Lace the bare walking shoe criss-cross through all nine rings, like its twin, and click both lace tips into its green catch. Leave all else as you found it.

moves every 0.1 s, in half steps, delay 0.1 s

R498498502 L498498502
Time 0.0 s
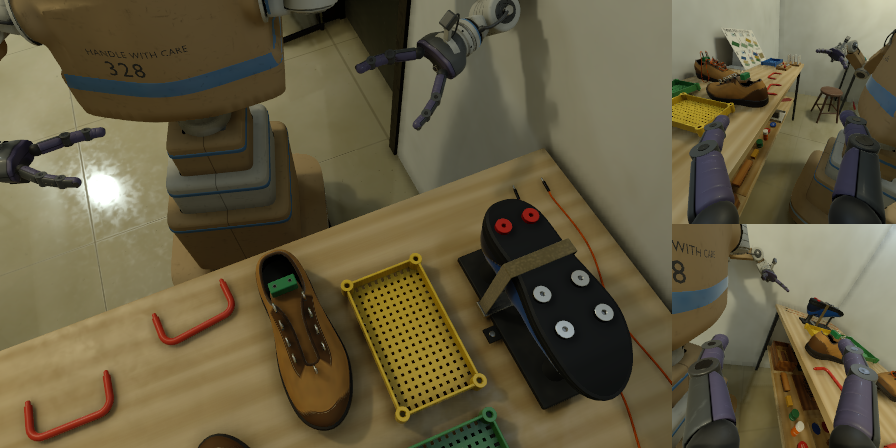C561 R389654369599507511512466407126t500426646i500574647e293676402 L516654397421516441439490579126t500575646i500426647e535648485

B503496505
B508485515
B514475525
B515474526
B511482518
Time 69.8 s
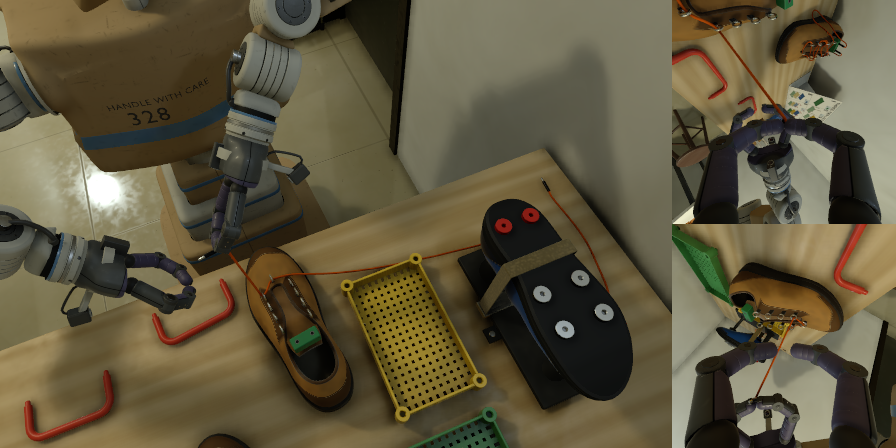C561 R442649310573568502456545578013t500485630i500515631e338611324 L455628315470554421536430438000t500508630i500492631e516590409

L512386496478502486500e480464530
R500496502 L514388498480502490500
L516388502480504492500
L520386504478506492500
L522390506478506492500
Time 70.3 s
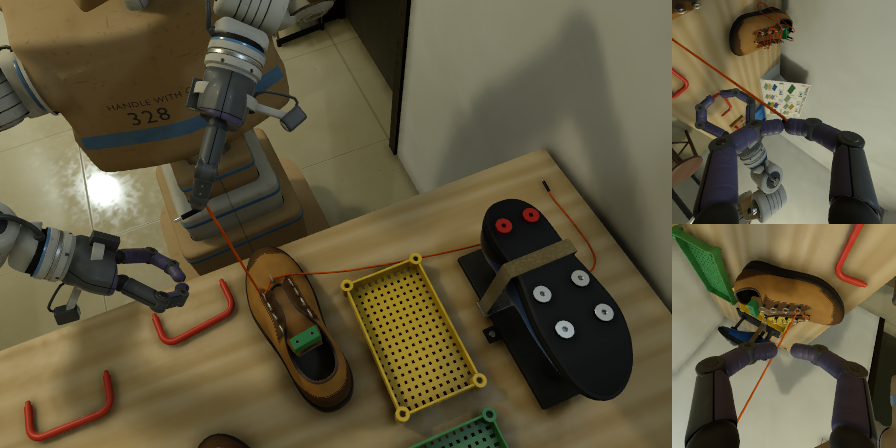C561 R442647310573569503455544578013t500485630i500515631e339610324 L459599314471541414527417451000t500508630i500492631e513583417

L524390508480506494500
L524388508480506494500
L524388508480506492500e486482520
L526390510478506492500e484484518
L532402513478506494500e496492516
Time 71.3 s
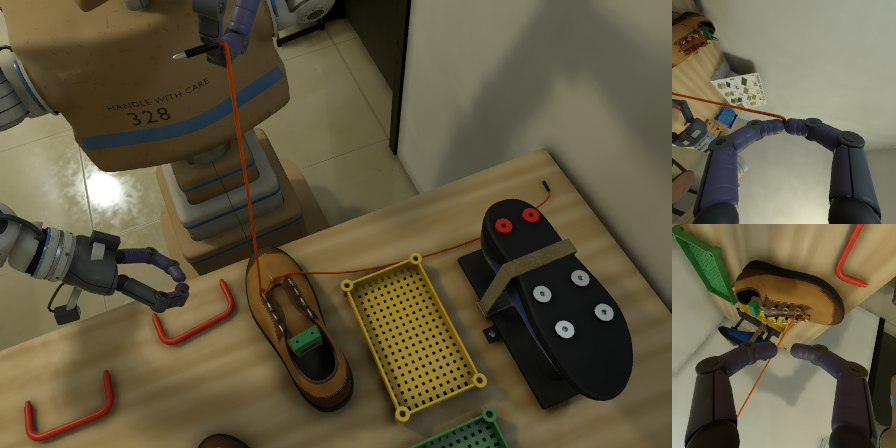C561 R442648310573569503455544578013t500485630i500515631e339610324 L478558322468520407514404474000t500508630i500492631e515579431

L581534553504494502500
L567550553510494502500e560538531
L551566551516494504500e554540521
L539580547522492506500
L527590546524492508500
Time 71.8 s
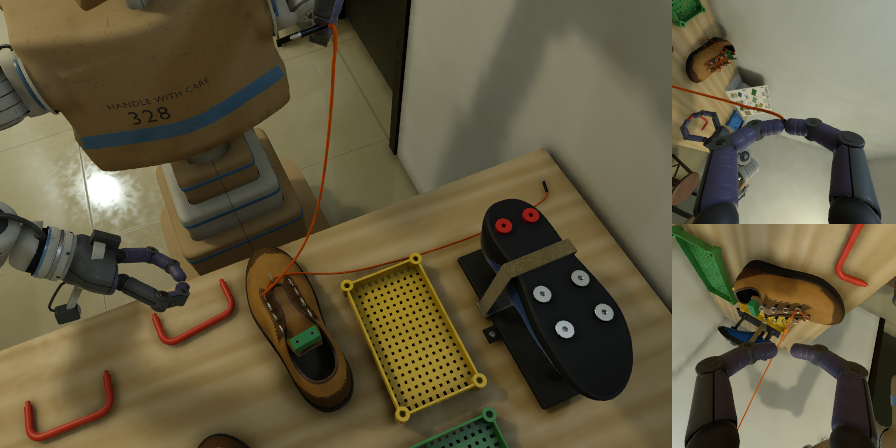C561 R442648310572569503455544578013t500485630i500515631e339610324 L495570334473526407518407468000t500508630i500492631e530588440

L519594542524494508500
L513602536526494510500
L506602528526492508500
L500604522528492506500
R498498502 L498604516528492504500e508512496
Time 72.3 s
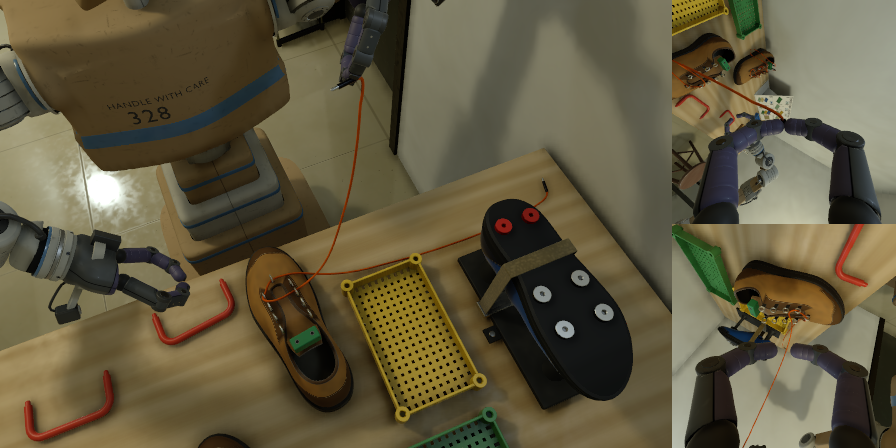C561 R442648310572569503455544578013t500485630i500514631e339610324 L500596343477543413528417452000t500508630i500492631e538596445

L494606508530490504500e504508488
L490608502530490504500e500504476
L488608500530490504500
R502498502 L488606498528490502500
R518506510 L488602496528490502500
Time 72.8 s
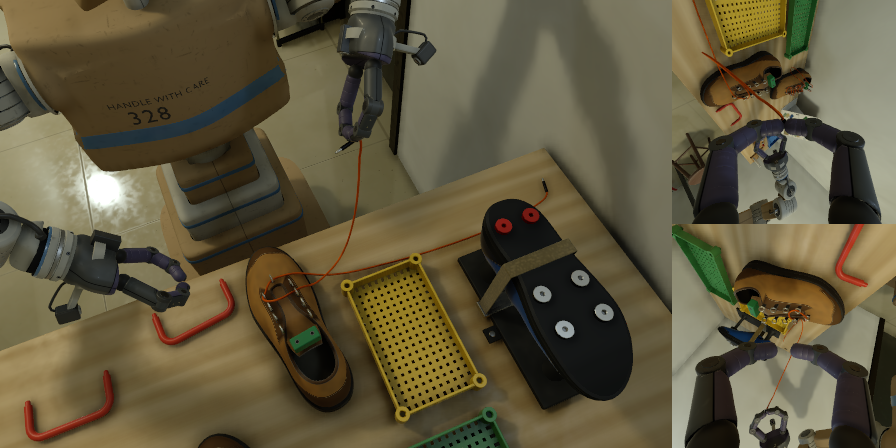C561 R442648310572569503455544578013t500485630i500514631e339610324 L498625345482563425536433435000t500508630i500492631e539598440

R536512517 L484600492530490504500
R548516523 L482592486528492504500
R552516523 L476582478522492502500e479498438
R550516523 L472568470516494500500
R548516523 L465556463510496500500
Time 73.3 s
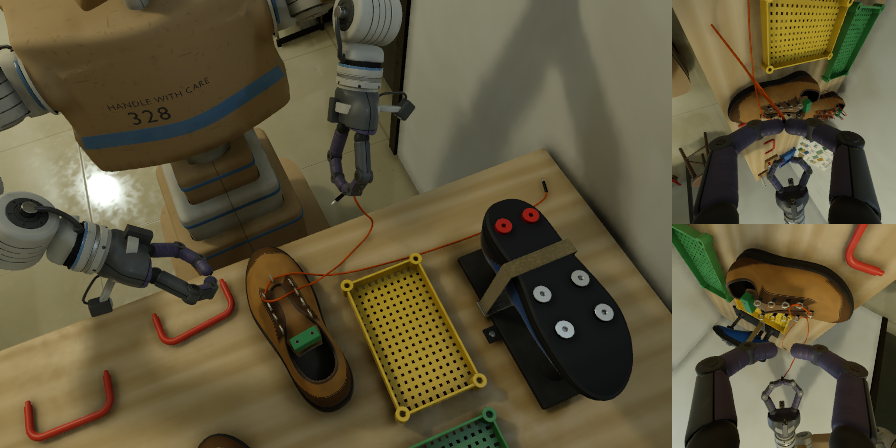C561 R453652314572569503455543578013t500485630i500514631e349611323 L494650341485578439543450425000t500508630i500492631e535599426

R548516523 L461546455506498498500
R548516521 L461538449504498498500
R550516523 L457536445504500498500
R544514519 L461532449504500498500
R528508514 L474520468
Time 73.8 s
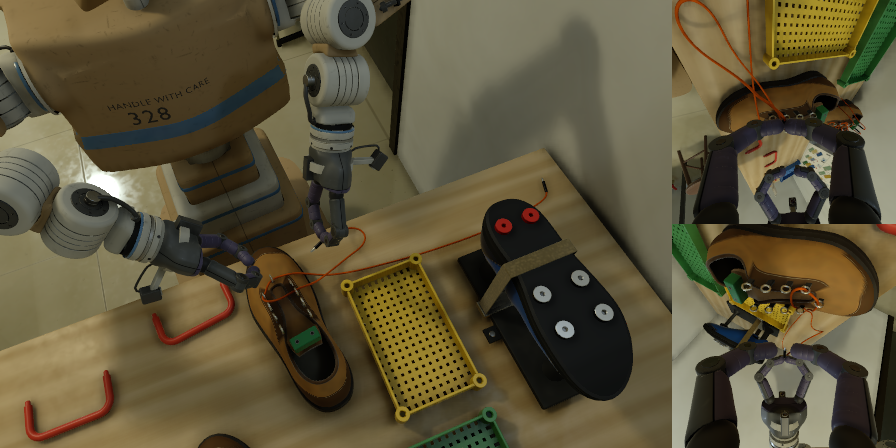C561 R467657320572569503455543578013t500485630i500514631e361613323 L484663327487582445543454422000t500508630i500492631e526601408

L488504490500498500500
hold
hold
hold
hold
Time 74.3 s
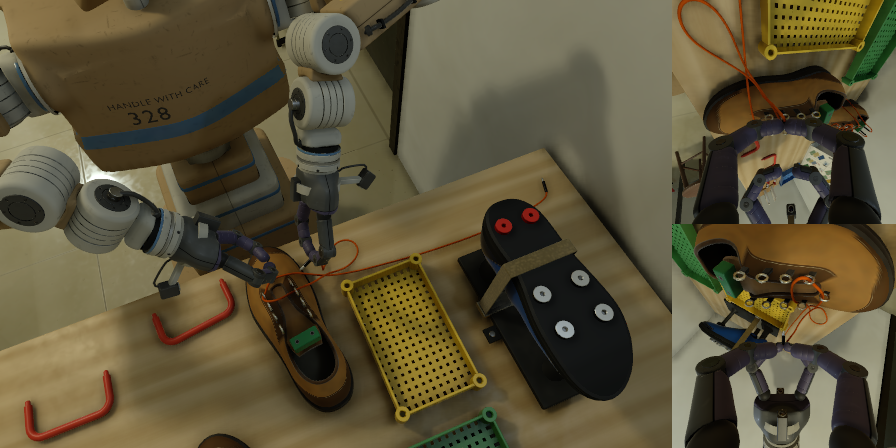C561 R469657321572569503455544578013t500485630i500515631e363613323 L482664325488583445544455422000t500508630i500492631e524601406

hold
L498498502
R498496500
Lt500488492i500520485
hold
hold
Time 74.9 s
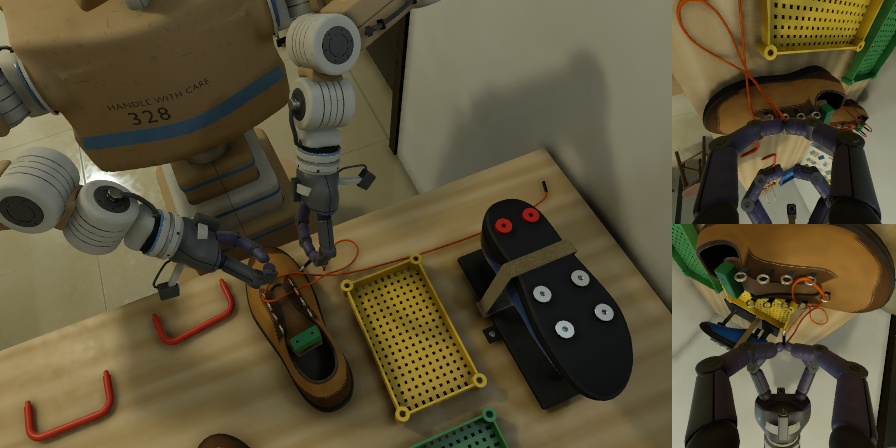C561 R468657320572569503455544578013t500485630i500514631e363613323 L482664325488583445544455422000t500509630i500492631e524601406

hold
R506518498 L500506496494508512500
R516538492498502500500 L500516490486514524500
R524550488 L502526486484516530500
R520544490 L500524488484516530500
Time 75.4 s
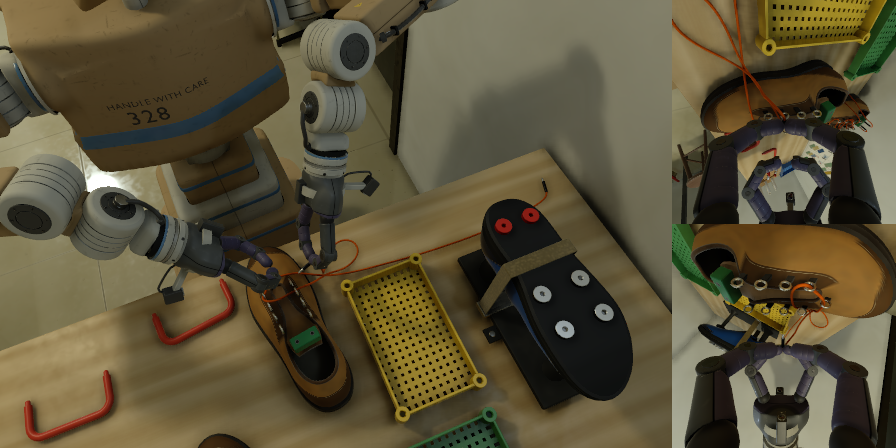C561 R471662319572569502456544578013t500485630i500514631e365616322 L482666323476577441544455422000t500509630i500492631e532609409

R510526496 L500522488482518530500
R502508500 L500520490482516526500
L500512494488510518500
hold
hold
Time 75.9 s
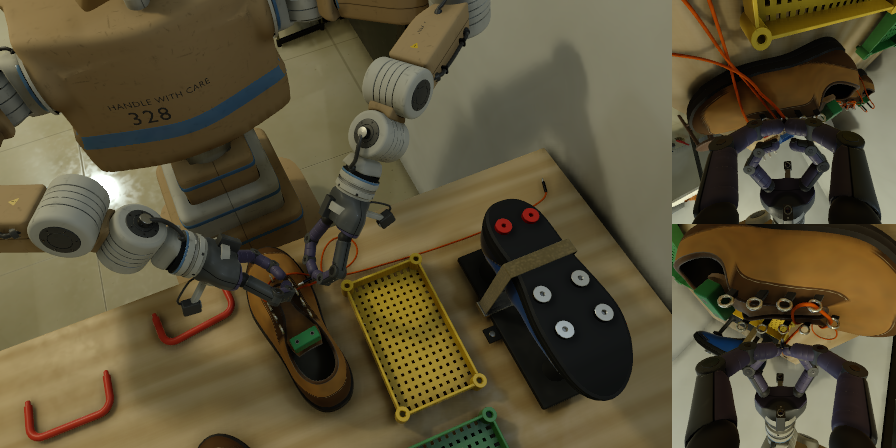C561 R473668318572569502456544578013t500485630i500514631e367619322 L482671320454563437544455422000t500509630i500492631e540622414

hold
hold
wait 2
L496498500
hold
hold
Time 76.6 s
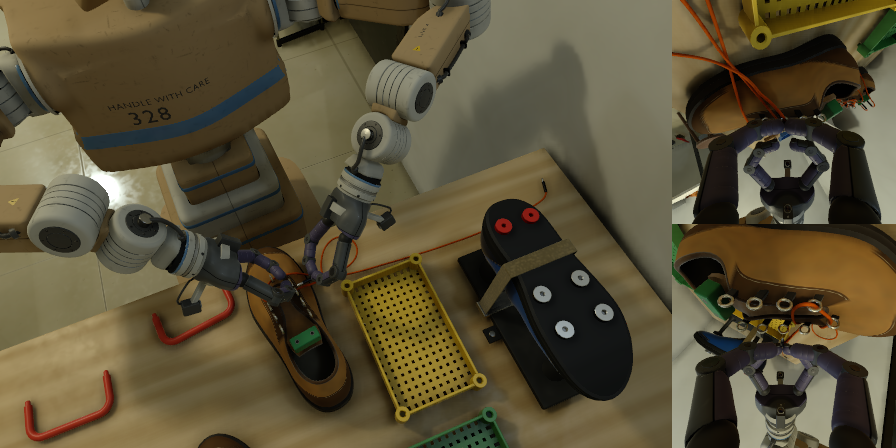C561 R473668318572569502456544578013t500485630i500514631e367619322 L482671320454563437544455422000t500509630i500492631e540622414

hold
R496498500 L498502500
R496500498500498500500 L498508498
R498502498 L498510498e498504494
R500504498 L498508498498498500500e496500494
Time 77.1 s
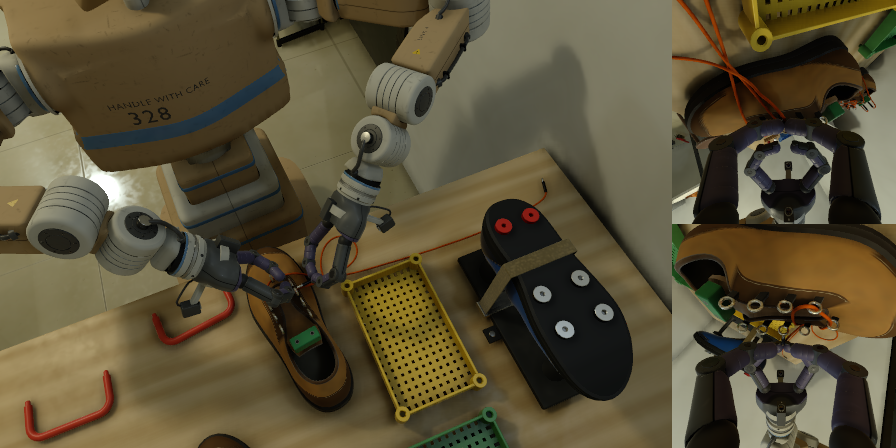C561 R473668317572569503455544578013t500485630i500515631e367619322 L482673320454563437544455423000t500509630i500492631e540623413

R500504500 L498504498e496500494
R498504500 L494500498500500500500e496502492
R498502500 L492498496
R498502498 L490496496
R500504498 L490496498
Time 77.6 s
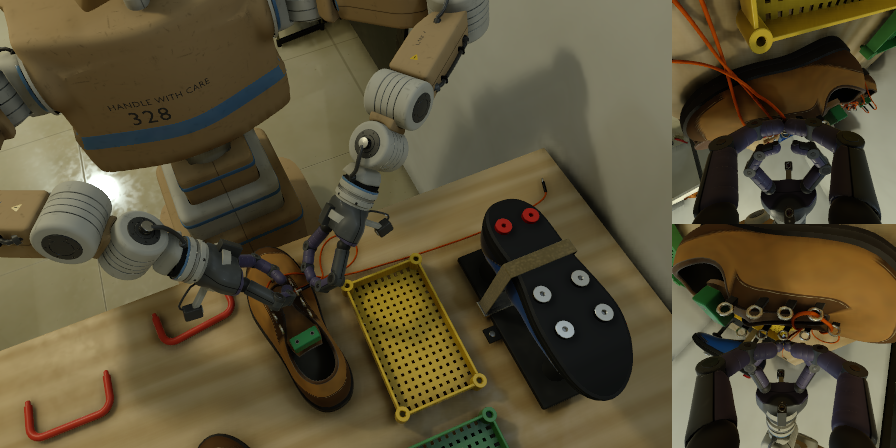C561 R473670316572569503455544578013t500485630i500514631e367620322 L480674318454562437544455423000t500509630i500492631e539623412

R500506498 L490496498
R500508498 L490496498
R500508498 L490496496
R500508498 L488496496
R500506498 L488496498
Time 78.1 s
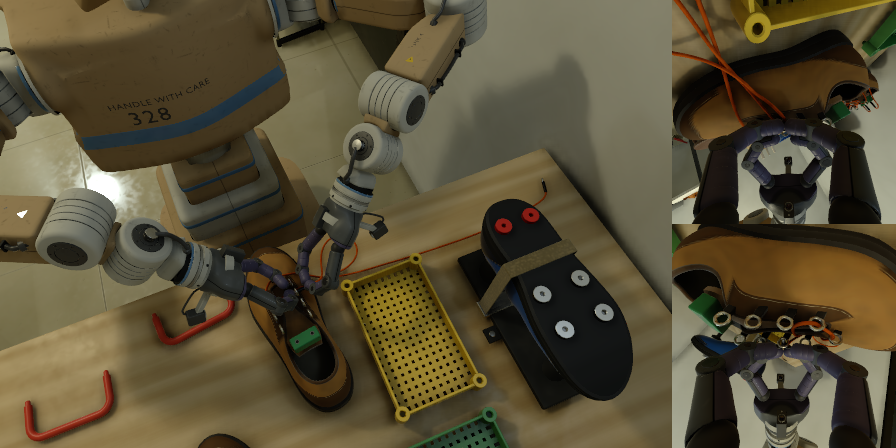C561 R474672316572569503455544578013t500485630i500514631e368622322 L478674317454562437545455423000t500509630i500492631e538622410

R500504498 L490496498
L490496498
hold
R498498502
hold
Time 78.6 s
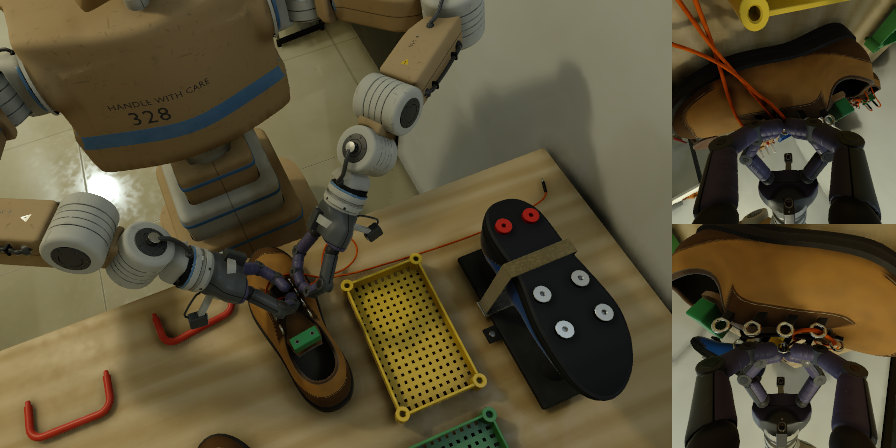C561 R474673315572569503455544578013t500485630i500515631e368622321 L477673317454562437545455423000t500509630i500492631e537622409

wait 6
Rt500505500i500495499
hold
Ri500495500
Rt500503500i500495500
Rt500503500i500495500
Rt500503500i500495500
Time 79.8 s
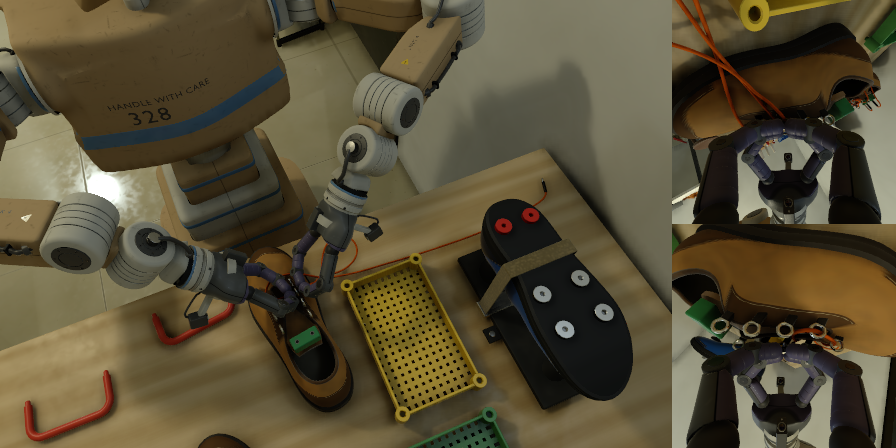C561 R474673315572569503455544578001t500491630i500508631e368622321 L477673317454562437545455423000t500509630i500492631e537622409

Rt500499500i500499500
Rt500504497i500492495
Rt500509493i500486489
Rt500512491i500481485
Ri500481486
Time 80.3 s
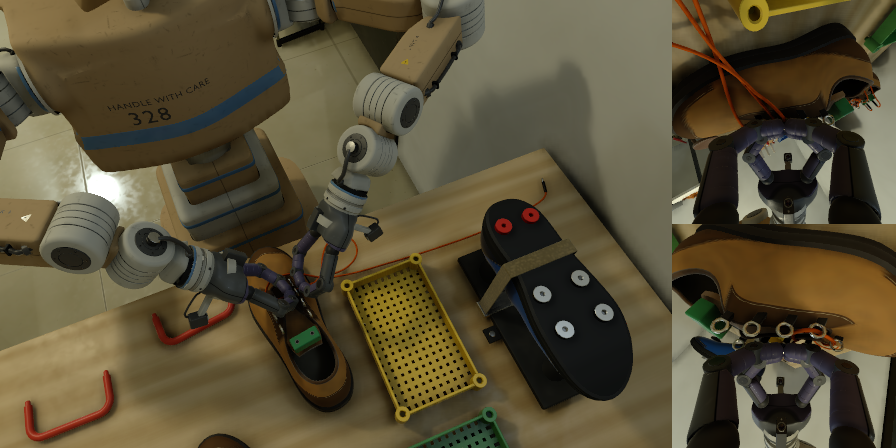C561 R474673315572569503455544578000t500491630i500508631e368622321 L477673317454562437545455423000t500509630i500492631e537622409

Rt500513492i500480486 Lt500494496i500511493
Lt500499500i500501500
Lt500502500i500498500
Lt500505500i500495500
Lt500507500i500492500
Lt500505500i500494500
Lt500502500i500497500
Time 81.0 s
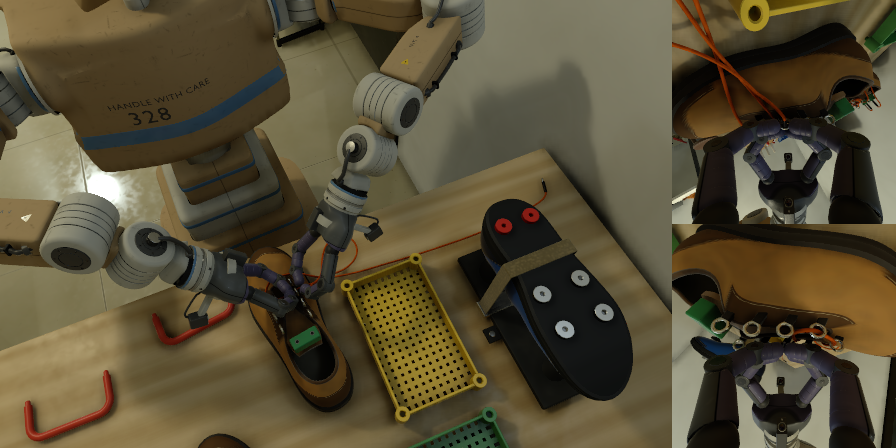C561 R474673315572569503455544578000t500492630i500508632e368622321 L477673317454562437545455423012t500515630i500486631e537622409

hold
R494496500
R486496498 L500496504
R482496494 L502494506
R480496494 L504492506
R480494492e486496498 L504490508
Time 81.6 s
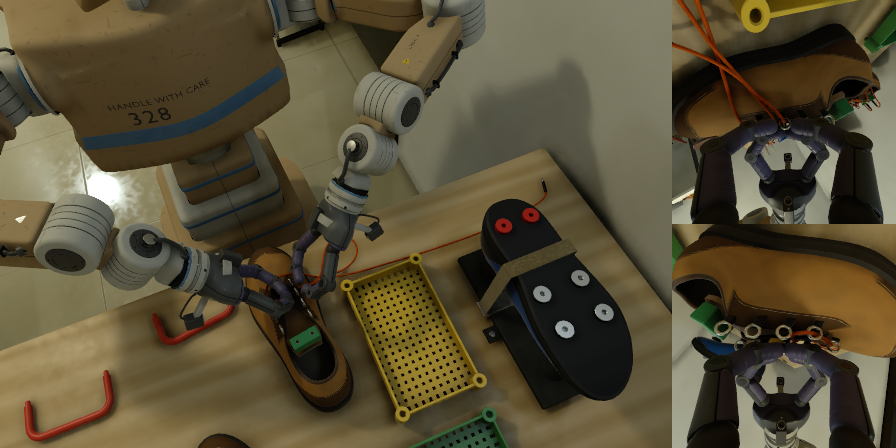C561 R472673314572569502455544578000t500492630i500508632e366622321 L477673317454562437545455423013t500515630i500485631e538622410

R478492492e484494498 L504486512
R480490496e484494498 L502478516
R480484500 L502472518
R480476504500498496500 L494462518
R476464508500496490500 L484448520
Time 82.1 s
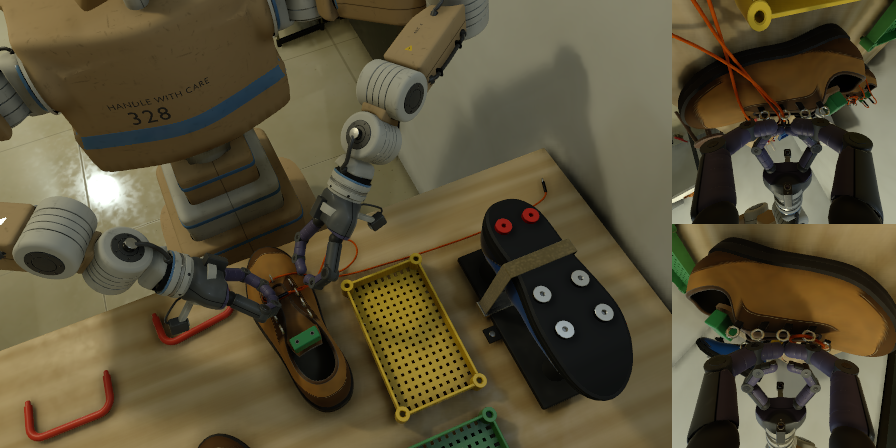C561 R467671313573569502455544578000t500492630i500508632e360620320 L479669320454562437545454423013t500515630i500485631e539619413

R472456510500494486500 L468442517500500498500
R470452510498494484500 L458450509500498492500
R476462508498494488500 L452462499500496488500
R486480506 L450468493500494486500
L460476493500494488500
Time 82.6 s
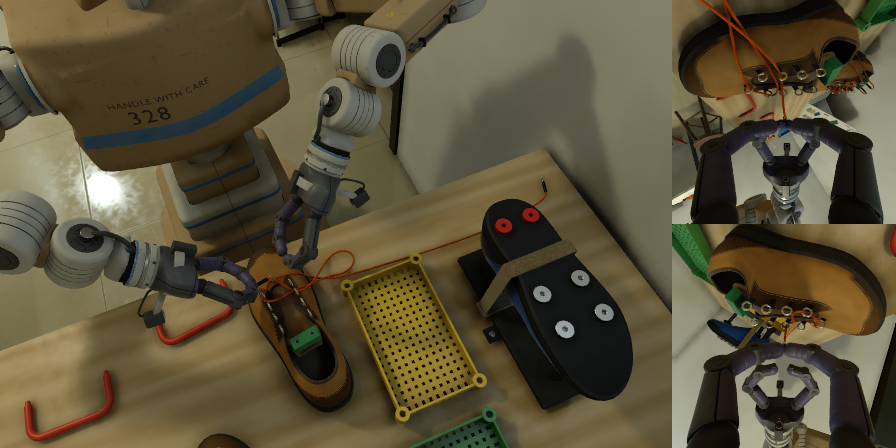C561 R461661315579561505457550575000t500492630i500508632e350620320 L468656322460565435543451424013t500515630i500485631e532609409

L480488496
hold
hold
hold
hold
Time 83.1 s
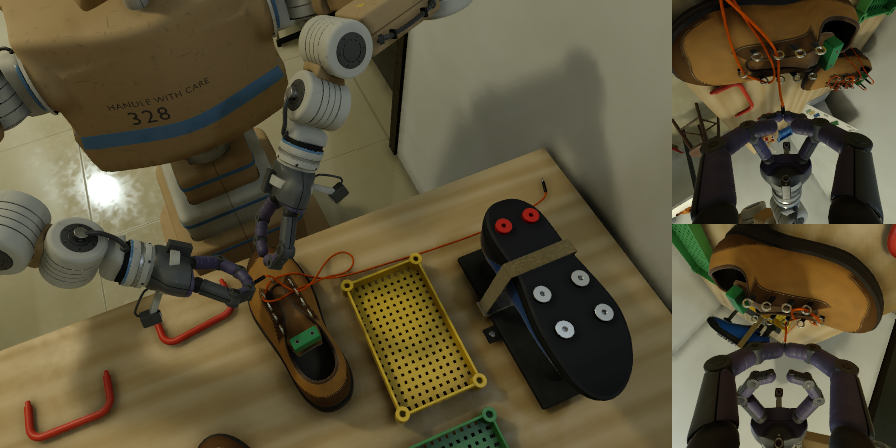C561 R461661315579561506457550575000t500492630i500508632e350620320 L466655321463566435543450425013t500515630i500485631e529607407

L496508494
L494518488
L492524484
L494520486
L494514490
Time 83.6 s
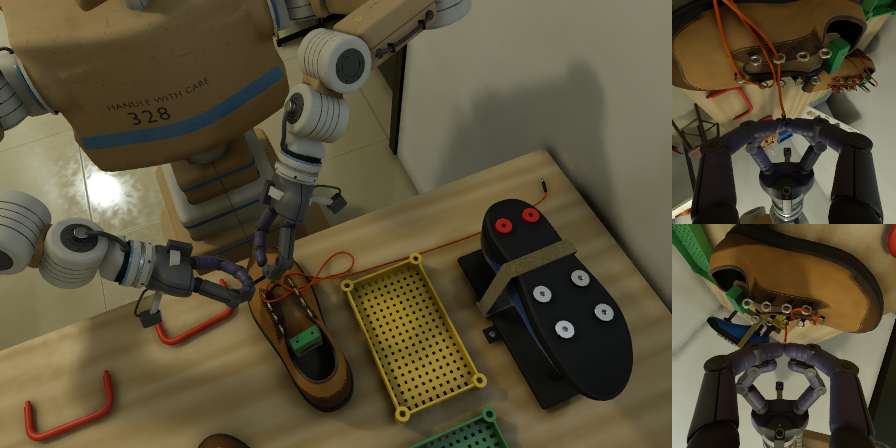C561 R461661315579561505457550575000t500492630i500508632e350620320 L465660318463566435543450425013t500515630i500485631e528610404

L494508494
L496502496
hold
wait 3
Lt500494500i500506500
hold
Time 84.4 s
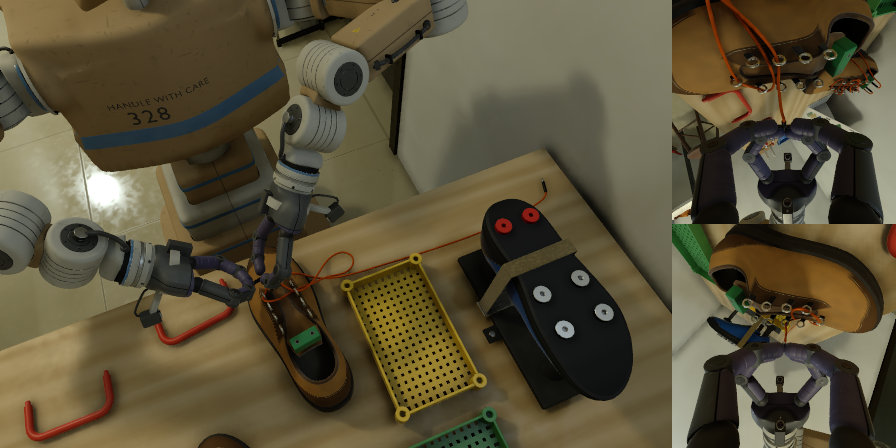C561 R461661315579561505457550575000t500492630i500508632e350620320 L464661316463566435543450425013t500515630i500486631e528610403

Lt500495500i500506500
Lt500496499i500506499
Lt500497500i500505500
Lt500499500i500501500
Lt500497497i500508495
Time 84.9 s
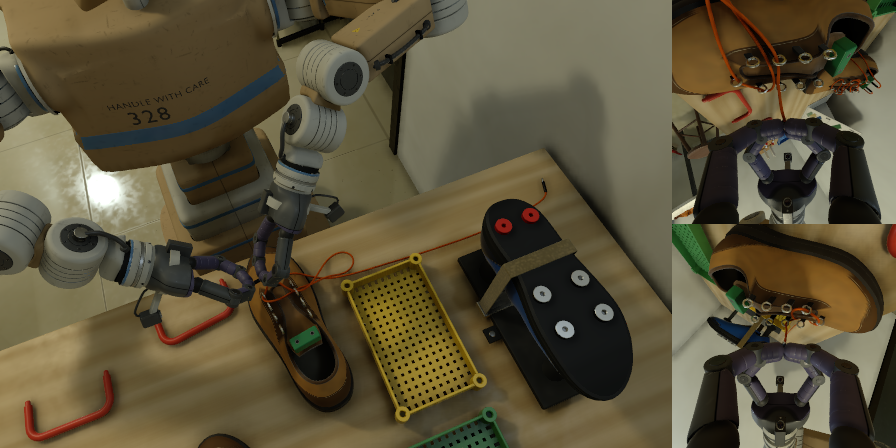C561 R461661315579561505457550575000t500492630i500508632e350620320 L464661316463566435543450425000t500509631i500492632e528610403

Lt500492493i500515489
Lt500488491i500520485
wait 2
Rt500506496i500489493
Rt500500501i500499500
Rt500498500i500502500
Rt500495500i500505500
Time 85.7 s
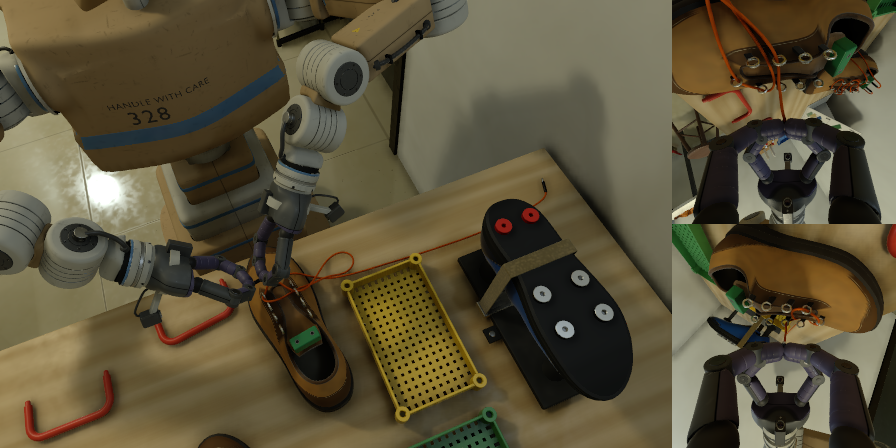C561 R461661315579561506457550575000t500491631i500508632e350620320 L464661316463566435543450425000t500509630i500492631e528610403

Rt500493499i500508499
Rt500495499i500506499
Ri500503499
Rt500501500
R494494500t500501500 L506498506
R486490496 L516498510
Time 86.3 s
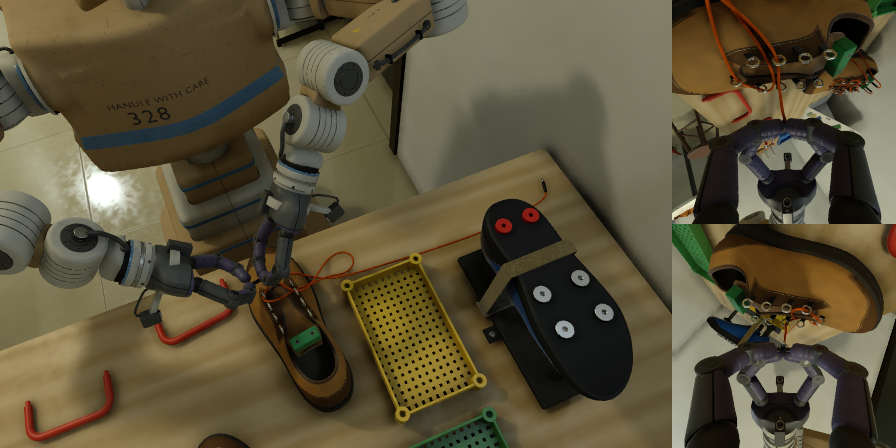C561 R461661315579561506457550575013t500485630i500514631e350620320 L465661317463566435543450425000t500509630i500492631e528611403

R484486492502500498500 L524496510502498496500e502490510
R492480486508496496500 L524496502510492488500
R502476482514494496500 L522494492516488482500
R510472478518492494500 L520494486518486478500
R512476484514494494500 L522496486518486478500
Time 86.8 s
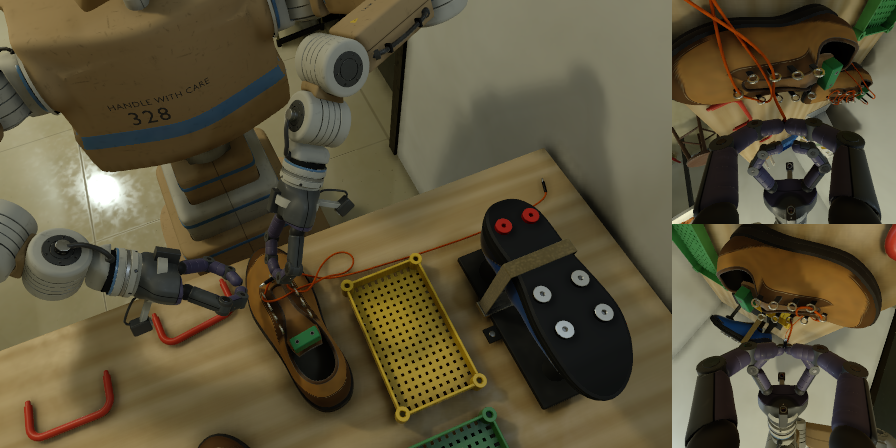C561 R460657311580558512456545577013t500486630i500514631e350621320 L471661316472574438543452424000t500509630i500492631e522604402

L522496488518486478500
R502494500502500500500 L518494492514488482500
hold
hold
hold
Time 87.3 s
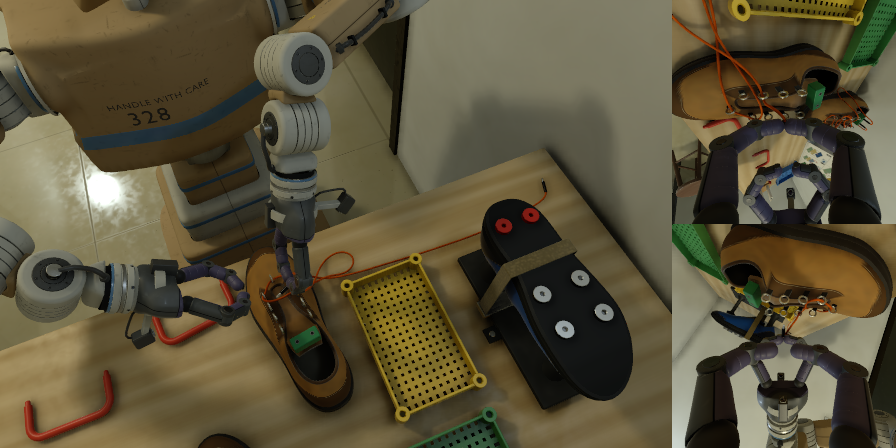C561 R461655309581556516455542579013t500486630i500514631e351621320 L475661314488583445543455422000t500509630i500492631e513599398

R500498504
hold
hold
R500500504
R502500504
hold
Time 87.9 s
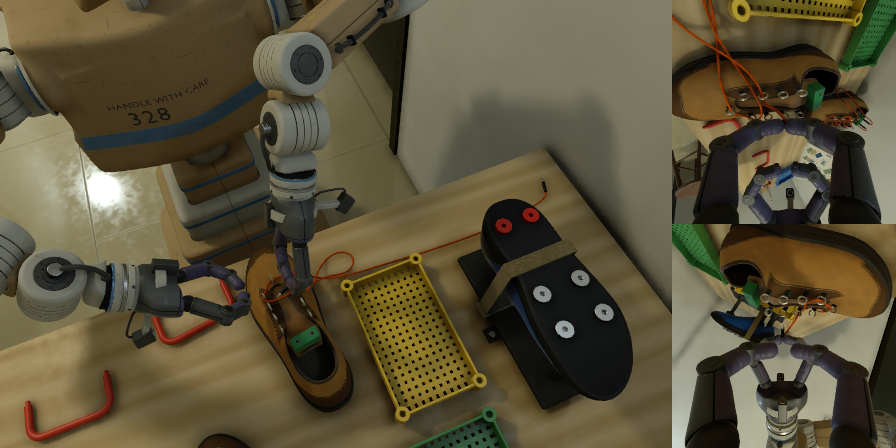C561 R461655310581556516455542579013t500486630i500514631e351621320 L475661314488583445543455422000t500509630i500492631e513599398

hold
hold
R508516498 L498518490494506512500
R518536492 L498534480488512522500
R526548486 L502530482488510518500
R524540486 L502510494494506508500
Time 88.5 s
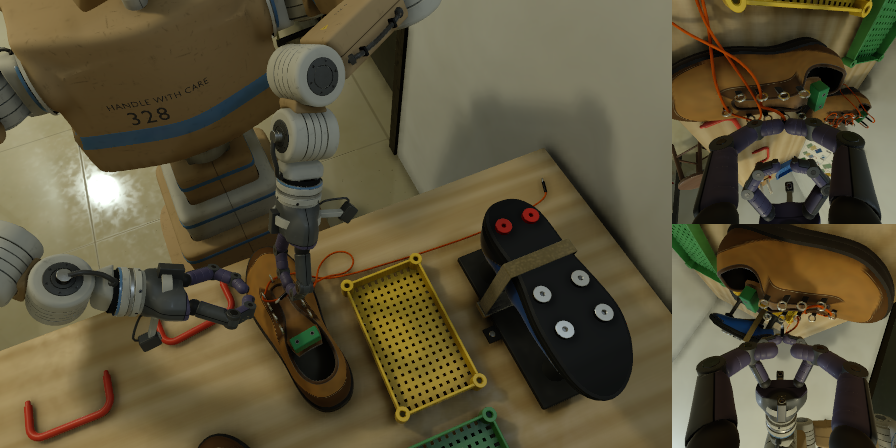C561 R465661308581556517455542579013t500486630i500514631e355624319 L475666310477578442544455422000t500509630i500492631e520606398

R512524494 L496498502498502502500
R502508500 L496496504
hold
hold
hold
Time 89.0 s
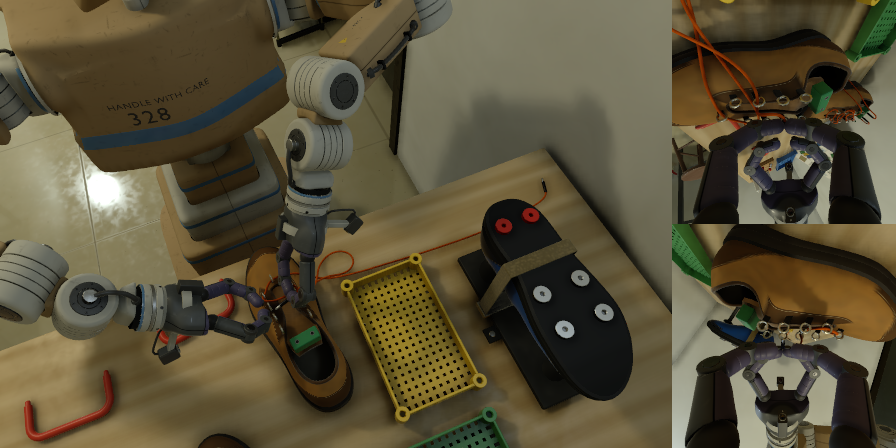C561 R466665306581556516455542579013t500486630i500514631e357626319 L474666310476578441544455422000t500509630i500492631e520607398

hold
R498496502
hold
hold
R500496502
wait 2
R498500502 L500504500
R498502502500500498500 L500510496
R500504500 L502512494
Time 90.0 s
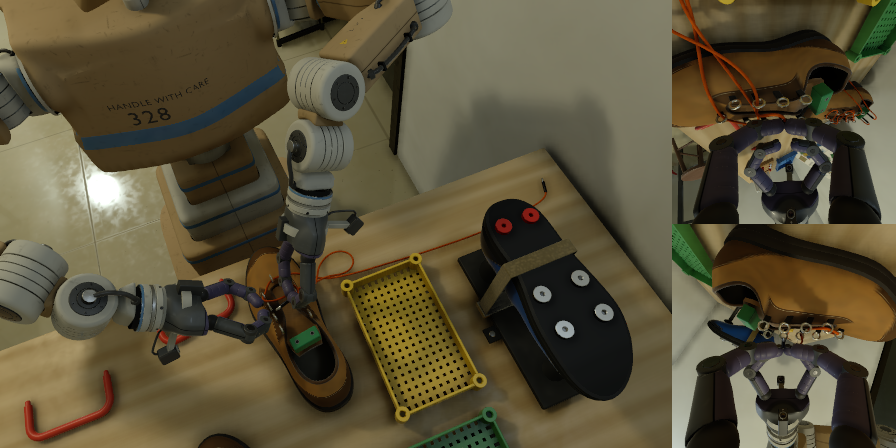C561 R466665306581556516455542579013t500486630i500514631e357626319 L475667310476578442544455422000t500509630i500492631e520608398

R500504500 L500508496
R500504500 L498504498
R500504500 L496502498
R502502500 L494500498
R502502500 L492500498
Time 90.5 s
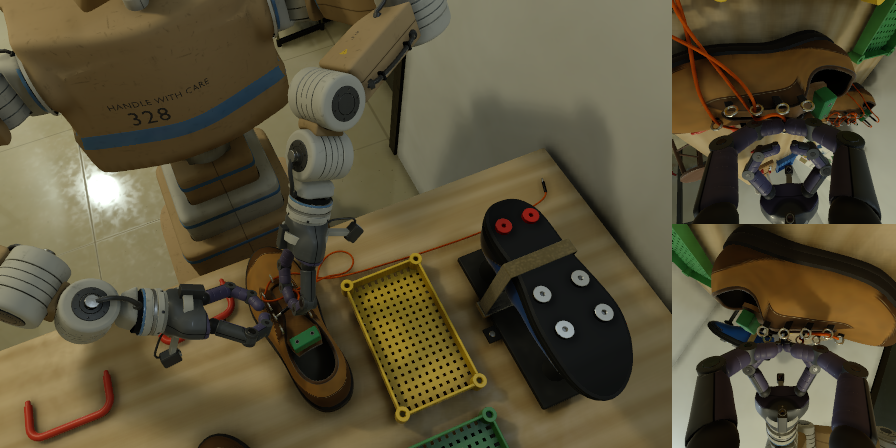C561 R467667306582555516455542579013t500486630i500514631e357627319 L474669308476578442543455422000t500509630i500492631e519609396

R500504500 L492498498
R500506500 L492498498
R502506498 L492498498
R502506498 L492500496
R502506498 L492498496
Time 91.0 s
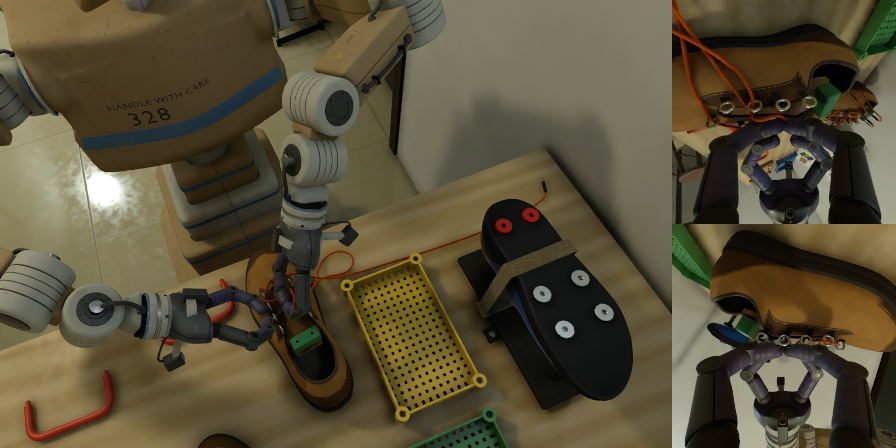C561 R467669305582555517455543579013t500486630i500514631e358628318 L472670307476578442544455422000t500509630i500492631e518609395

R500506498 L490498496
R500504500 L490498498
R500504500 L492500498
hold
hold
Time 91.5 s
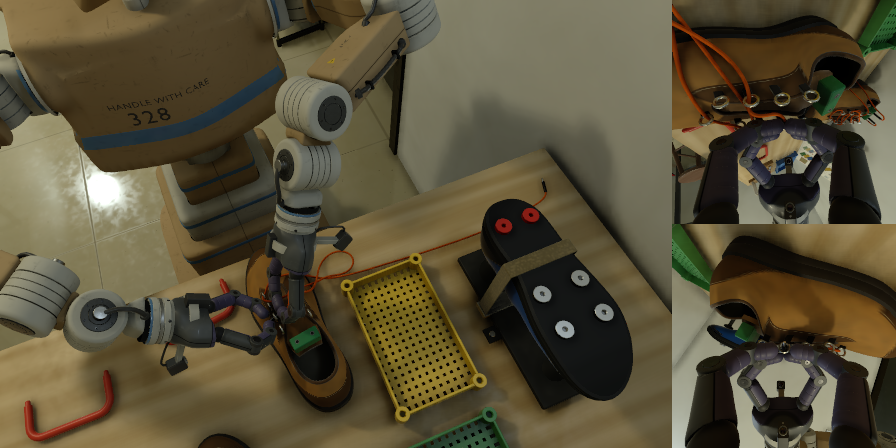C561 R468670304582555516455543579013t500486630i500514631e359629318 L470670306476578442544455422000t500509630i500492631e516609394

L498496502
hold
hold
R500498504
R500498504500498502500
hold
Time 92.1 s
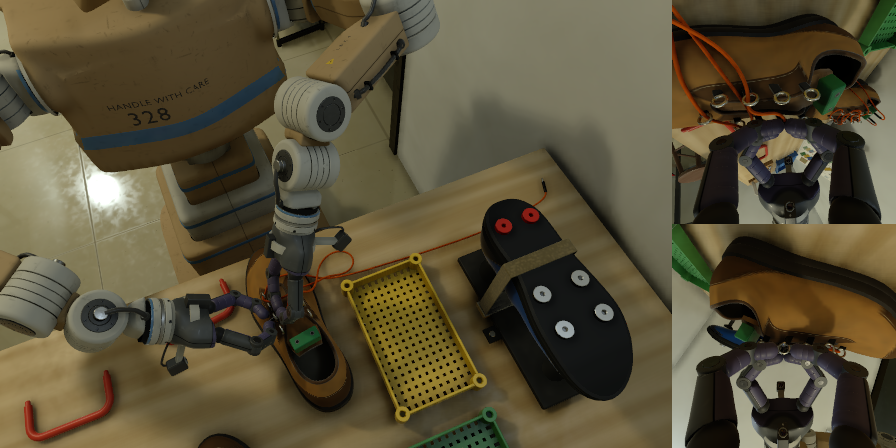C561 R468670304582555517455542579013t500486630i500514631e359629318 L470670306476578441544455422000t500509630i500492631e516609394

hold
R500498502
hold
Rt500505500i500495500
hold
Ri500495500
Rt500503500i500495500
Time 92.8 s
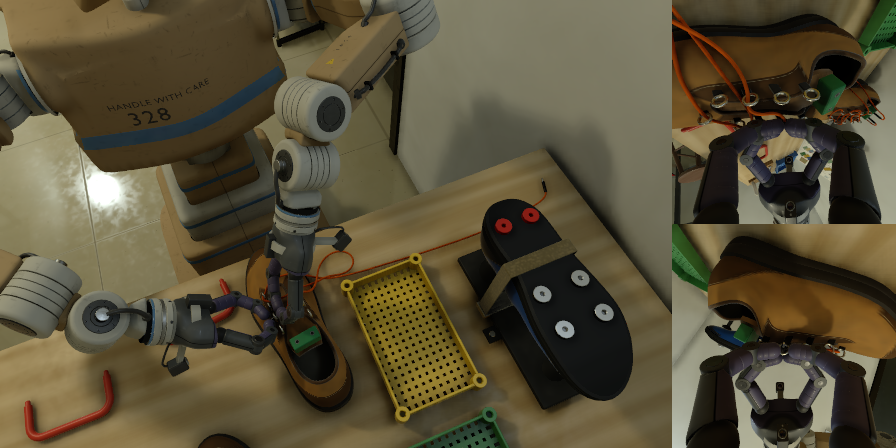C561 R468671304581556517454542578004t500490630i500510631e359629319 L470670306476578441544455422000t500509630i500492631e516609394

Rt500503500i500495500
Rt500499500i500498500
Rt500502498i500496497
hold
Rt500504498i500495497
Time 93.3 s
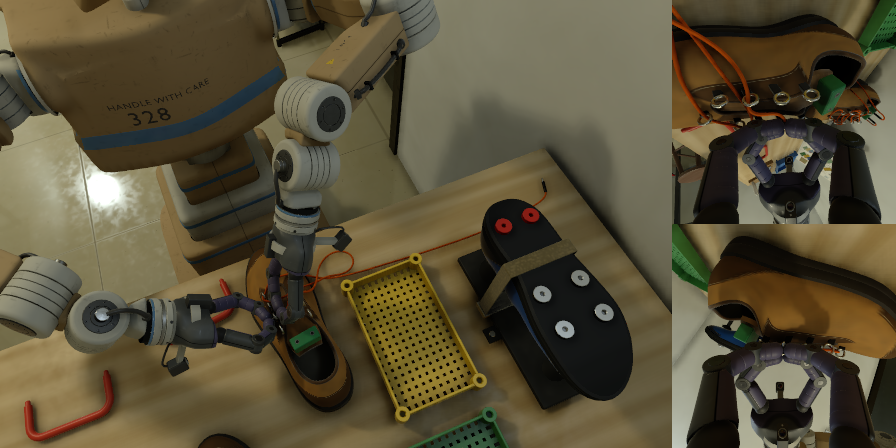C561 R468671304581556517454542578000t500491630i500507631e359629319 L470670306476578441544455422000t500509630i500493631e516609394

Ri500494497
Ri500493496
Rt500505497i500492495
Ri500491495
Rt500506497 Lt500490493i500516489
Lt500497498i500506497
Lt500501500i500499500
Lt500503500i500497500
Lt500506500i500494500
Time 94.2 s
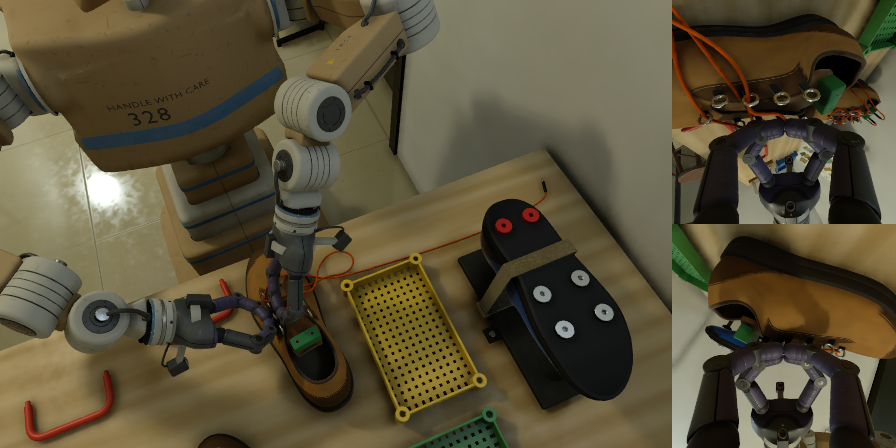C561 R468671304581556517454542578000t500491630i500508631e359629319 L470670306476578441544455422001t500510630i500492631e516609394

Li500493500
hold
hold
hold
hold
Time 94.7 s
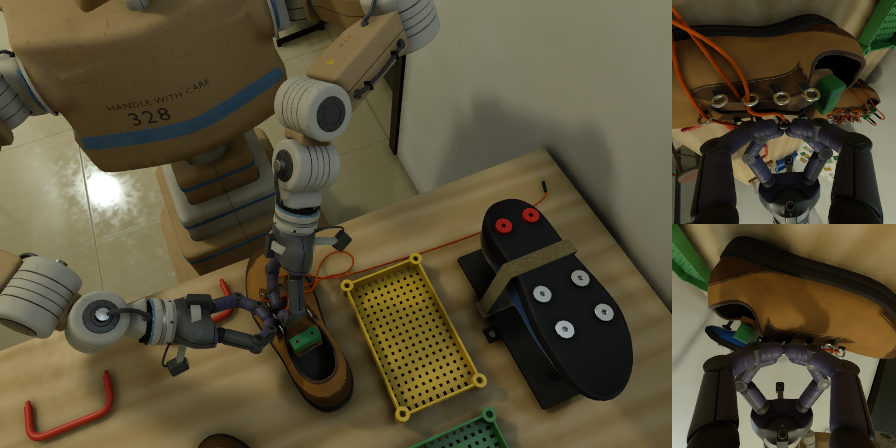C561 R468671304581556517454542578000t500491630i500508631e359629319 L470670306476578441544455422013t500515630i500485631e516609394

R498498502 Li500500499
R492498498 L502496504
R486500496 L504494506
R484500492 L504492508
R482500492 L502490510
R482500492 L504486512
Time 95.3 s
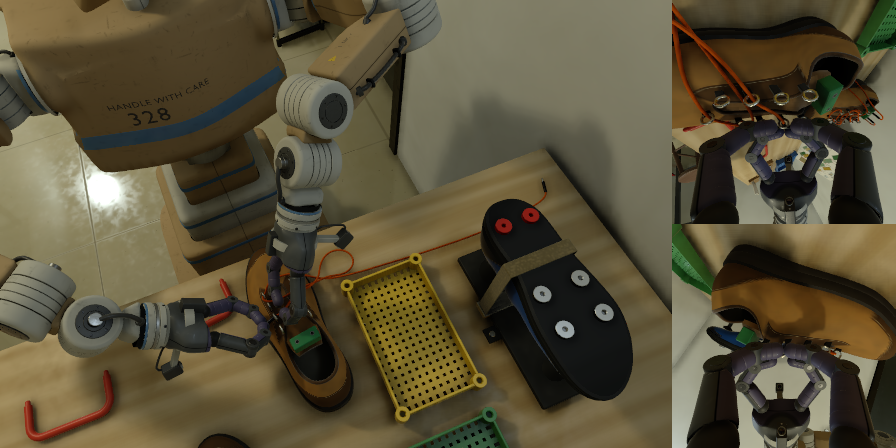C561 R465671302581556517454542578000t500491630i500508631e357629318 L471669307476577441544455422013t500515630i500485630e517609394

R484498494 L504480516
R486492498 L504474518
R486484502 L500466520
R482472508494504502500 L490454520
R480462512488506506500 L478446520500502500500
